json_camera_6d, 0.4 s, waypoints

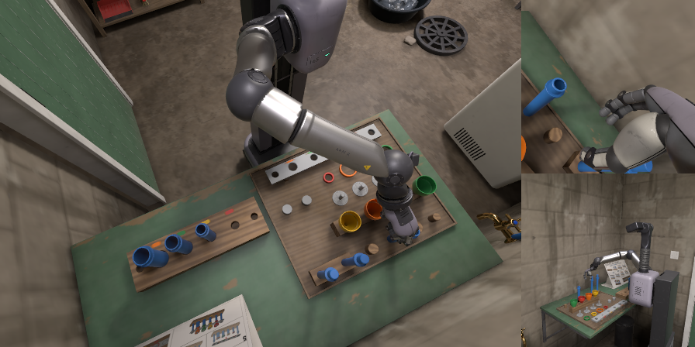R 310 123 637, 3 35 94, 51 80 -31, 40, tips 13 13 104, 20 66 105, 6 66 105, -8 34 55. Base. Camera 869, -3 -36 -93
{"arm": {"position": [0.310, 0.123, 0.637], "rotation": [0.858, -0.490, 0.156, 0.513, 0.799, -0.313], "gripper": 0.040, "thumb": [0.013, 0.013, 0.104], "index": [0.020, 0.066, 0.105], "middle": [0.006, 0.066, 0.105], "ring": [-0.008, 0.034, 0.055]}, "base": [0.000, 0.000, 0.000]}

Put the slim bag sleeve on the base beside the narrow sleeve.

{"arm": {"position": [0.389, 0.138, 0.655], "rotation": [0.772, -0.603, 0.201, 0.635, 0.714, -0.295], "gripper": 0.040, "thumb": [0.013, 0.013, 0.104], "index": [0.020, 0.066, 0.105], "middle": [0.006, 0.066, 0.105], "ring": [-0.008, 0.034, 0.055]}, "base": [0.000, 0.000, 0.000]}
